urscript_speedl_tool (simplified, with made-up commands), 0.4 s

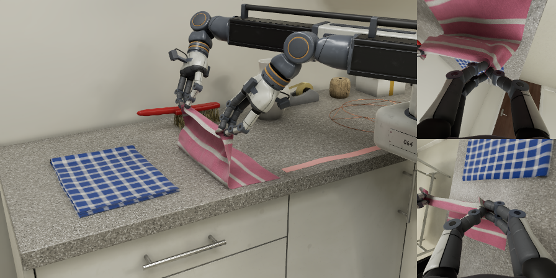R -68 344 1215, -21 76 -62, -60 40 69, 0, tips 0 -8 146, 12 4 148, -12 4 147. L 37 344 1005, -62 76 20, 19 39 -90, 0, tips 0 8 146, 12 -5 147, -12 -5 147. Camera 1390, -1 35 94, 100 3 0

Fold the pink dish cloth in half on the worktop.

right: speedl(in_tool([-0.149, 0.016, 0.028, 0.09, 0.14, -0.72]), a=5)
right: rq_move(255)
right: set_thumb([0.000, 0.000, 0.000])
right: set_index([0.000, 0.000, 0.000])
right: set_middle([0.000, 0.000, 0.000])
left: speedl(in_tool([0.148, 0.014, 0.029, 0.07, -0.15, 0.72]), a=5)
left: rq_move(255)
left: set_thumb([0.000, 0.000, 0.000])
left: set_index([0.000, 0.000, 0.000])
left: set_middle([0.000, 0.000, 0.000])
